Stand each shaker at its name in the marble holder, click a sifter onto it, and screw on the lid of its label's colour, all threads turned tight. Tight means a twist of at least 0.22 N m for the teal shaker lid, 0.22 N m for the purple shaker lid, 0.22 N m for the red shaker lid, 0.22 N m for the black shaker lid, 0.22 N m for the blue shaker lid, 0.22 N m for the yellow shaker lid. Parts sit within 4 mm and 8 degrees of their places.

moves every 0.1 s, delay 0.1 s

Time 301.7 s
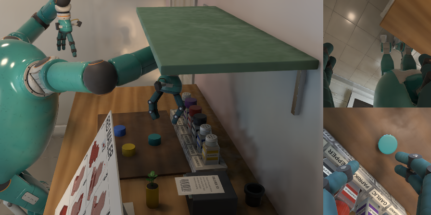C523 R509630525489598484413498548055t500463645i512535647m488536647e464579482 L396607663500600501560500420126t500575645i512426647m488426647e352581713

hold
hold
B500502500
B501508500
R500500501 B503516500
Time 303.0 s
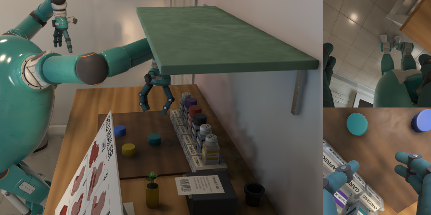C523 R500629544489598483412498548055t500463645i512535647m488536647e455579499 L387607682500600500560500420126t500575645i512426647m488426647e343581731

R501501497500500500500
hold
hold
hold
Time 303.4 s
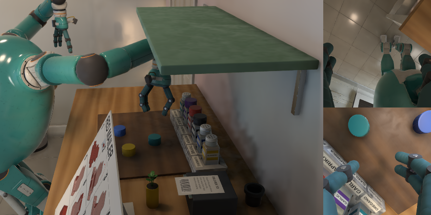C523 R501630543489598483412498548055t500463645i512535647m488536647e455579499 L387607680500600501560500420126t500575645i512426647m488426647e343581731

hold
hold
R500501496499492500500
R500502492497483500500
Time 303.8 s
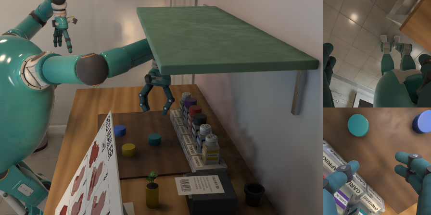C523 R501630543489598483411499546055t500463645i512535647m488536647e455578499 L387607681500600501560500420126t500575645i512426647m488426647e343581731

R499502488495476500500
R499502486494470500500
R499503485493468499500
R499503485493468499500
